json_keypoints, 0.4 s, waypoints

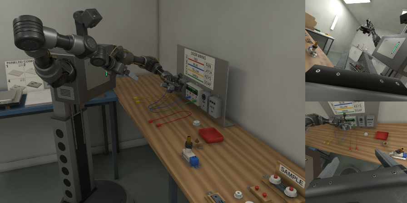R 375 -85 1209, 22 76 -61, 95 -31 -4, 110. L 427 276 1056, -2 -97 25, -96 8 25, 42. Base. Camera 1073 -1231 1568, -41 84 -35, 90 43 -2
{"right": {"points": [348.4, -176.1, 1282.0, 313.4, -64.2, 1212.0, 436.7, -104.8, 1206.2]}, "left": {"points": [428.5, 392.6, 1025.6, 396.7, 279.0, 1063.7, 456.4, 273.9, 1047.9]}, "base": [0.0, 0.0, 0.000]}

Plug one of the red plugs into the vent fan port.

{"right": {"points": [348.6, -176.2, 1281.8, 313.5, -64.4, 1212.0, 436.9, -104.9, 1206.1]}, "left": {"points": [435.5, 364.1, 989.6, 379.0, 253.8, 988.2, 439.4, 240.4, 983.6]}, "base": [-0.1, 0.0, 0.000]}
